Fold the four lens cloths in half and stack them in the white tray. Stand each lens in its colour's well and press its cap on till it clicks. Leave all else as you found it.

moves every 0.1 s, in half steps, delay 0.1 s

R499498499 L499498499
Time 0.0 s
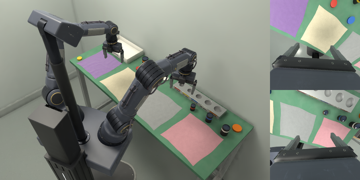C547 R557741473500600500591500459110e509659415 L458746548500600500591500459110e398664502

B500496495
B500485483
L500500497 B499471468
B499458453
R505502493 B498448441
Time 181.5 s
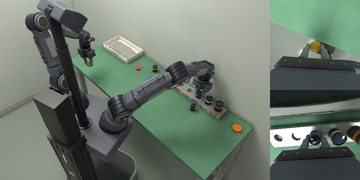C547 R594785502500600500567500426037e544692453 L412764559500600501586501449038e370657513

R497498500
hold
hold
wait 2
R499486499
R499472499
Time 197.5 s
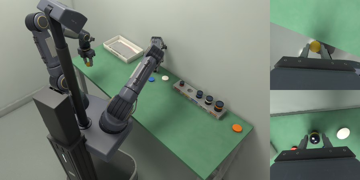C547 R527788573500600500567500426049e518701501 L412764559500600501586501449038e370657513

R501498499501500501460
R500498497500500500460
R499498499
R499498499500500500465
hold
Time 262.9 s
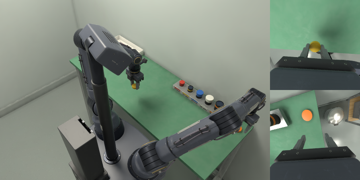C547 R631766427499600500555501416068e577682377 L493764503500600501566501425038e438657473

hold
hold
hold
hold
hold
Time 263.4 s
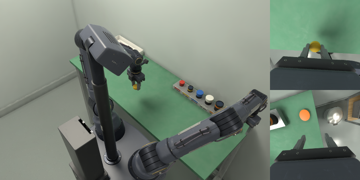C547 R632766426499600500554500416068e578682375 L494764502500600501565501424038e439657473

hold
R499500501 L506500500
R500500503 L513500502
R501502507500498500500 L522498504
R502504509 L531498504
R504506513500496500500 L541500506
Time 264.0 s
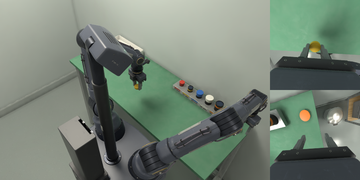C547 R632767426499600500555500416068e578682376 L496764503500600501565501424038e442657474

R505508514500496500500 L549500510
R505510517500496500500 L559500512
R506510519501496499500 L567500512
R506510519500494500500 L571500514
R507508520500494500500 L571500514
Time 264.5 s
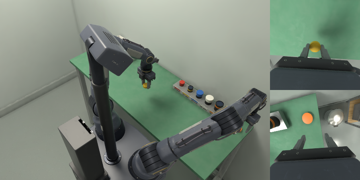C547 R634770431500600500558500419068e581687380 L513765506500600501565501424038e457660480

R506510522500494500500 L570500512500498500500
R506510522 L571500514
R506512522501496499500 L571500514
R507510520501494499500 L570500515500500497500
R506510522500494500500 L569500514
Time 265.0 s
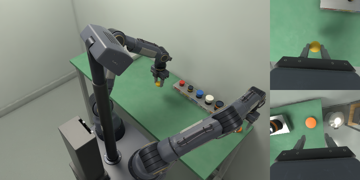C547 R636772437499600500562500421068e582690384 L531765509499600500566501425038e470664483

R506510522499496499500 L571500514
R505512520499496499500 L571500514
R506510519501496499500 L569500514500498500500
R505514514500496500500 L571500514
R505516512500496500500 L571500514
